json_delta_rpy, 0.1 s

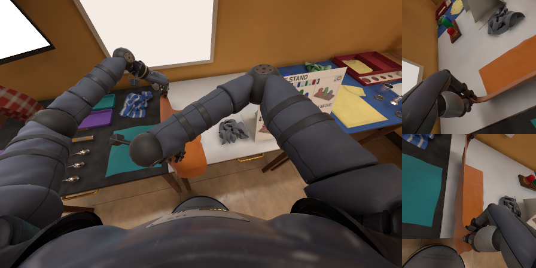R 312 105 921, -20 10 -98, 93 -30 -22, 0, tips 13 45 123, 22 50 125, 4 51 127, -13 47 121, -27 49 109. L 657 158 922, 8 6 -99, -25 97 4, 0, tips 15 -52 121, 23 -55 127, 5 -39 121, -12 -47 122, -28 -49 109. Base. Head -3 58. Camera 120 -3 1394, 53 -3 -85, -5 -100 0

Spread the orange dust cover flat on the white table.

{"right": {"position": {"x": -1.0, "y": 2.6, "z": -1.8}}, "left": {"position": {"x": -0.7, "y": 2.3, "z": -1.3}, "rotation": {"roll": 0.3, "pitch": 0.0, "yaw": 0.1}}}
